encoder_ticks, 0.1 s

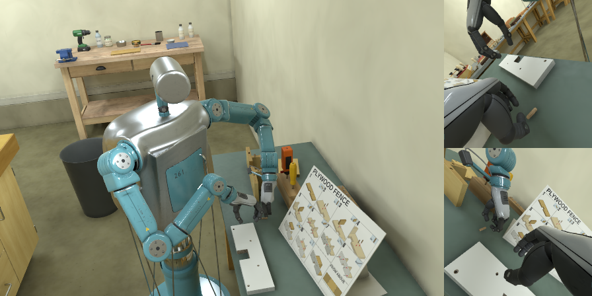R joints 35 9 -59 121 18 -87 23, 355 66 118, 3 4 -100, 66 75 5, 40, tips 15 19 124, 21 74 125, 4 75 126. L joints 25 69 -55 124 59 -38 -9, 338 221 32, 0 0 -100, -53 85 0, 8, tips 17 -30 107, 18 -63 107, 6 -43 74. Torso joints 331. Base. Camera 1044 -877 1055, -56 68 -47, 79 60 -8
2447,2152,1374,3423,2258,1056,2311,40,15,19,124,21,74,125,4,75,126,2337,2837,1421,3464,2715,1611,1950,8,17,-30,107,18,-63,107,6,-43,74,331,0,0,2048

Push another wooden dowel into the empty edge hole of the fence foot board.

2447,2152,1374,3423,2258,1056,2311,41,15,19,124,21,74,125,4,75,125,2301,2826,1426,3452,2648,1630,2011,8,17,-31,107,18,-63,108,6,-44,74,331,0,0,2048
